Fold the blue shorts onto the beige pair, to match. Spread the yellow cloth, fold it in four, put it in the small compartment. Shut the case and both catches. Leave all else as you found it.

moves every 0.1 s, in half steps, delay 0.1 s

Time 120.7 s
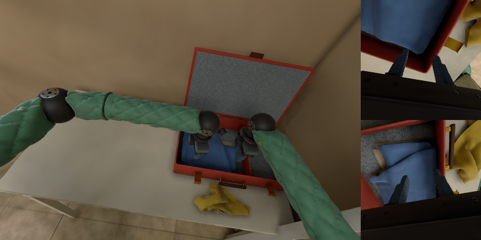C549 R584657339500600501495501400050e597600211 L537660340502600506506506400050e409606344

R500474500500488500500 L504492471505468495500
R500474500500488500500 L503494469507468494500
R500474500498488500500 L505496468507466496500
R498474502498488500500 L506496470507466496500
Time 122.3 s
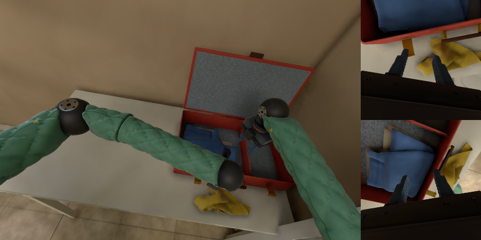C549 R586641340500600500543500410050e597596214 L552663312506594534588511453050e427605333

R498486500500480500500 L524512480510470490500
R498488500500482500500 L523514483508474490500
R498490498500484498500 L522518487506480490500
R496492499500488498500 L518522490505486493500e533516472
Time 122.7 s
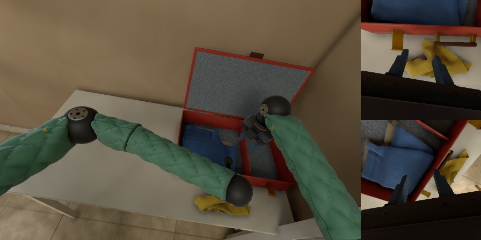C549 R587639341500600500557500418050e596596215 L559667308505591541596506474050e436608326

R496492499500488500500 L514528491505488493500e525532476
R498492498500488500500 L514532491503490495500e527546474
R498492498500488500500 L513536493503490495500
R498494498500490500500 L511536494503490495500
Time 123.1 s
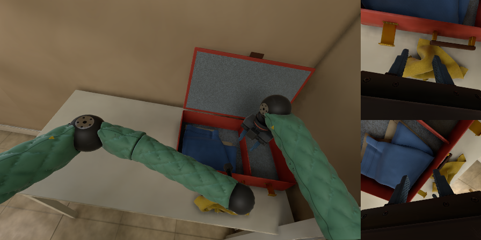C549 R587639341500600500564500423050e596596215 L562674307505590543598503482050e439614323

R498494498500490500500 L509536496503492493500
R497494497500492500500 L507532494503492493500
R496494499500494500500 L505524495
hold
